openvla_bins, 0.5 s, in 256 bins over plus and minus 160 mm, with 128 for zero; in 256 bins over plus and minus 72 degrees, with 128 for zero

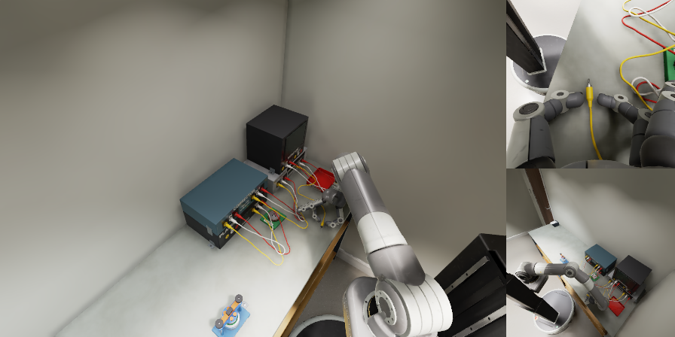R 332 263 1217, -39 92 8, -87 -40 29, 20, tips 0 -23 158, 30 123 158, 0 21 160, -30 126 155. Base. Camera 1017, -1 -75 -67

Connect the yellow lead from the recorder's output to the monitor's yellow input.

128 128 128 128 128 128 8 128 131 128 128 128 128 128 122 128 128 128 128 128 128 128
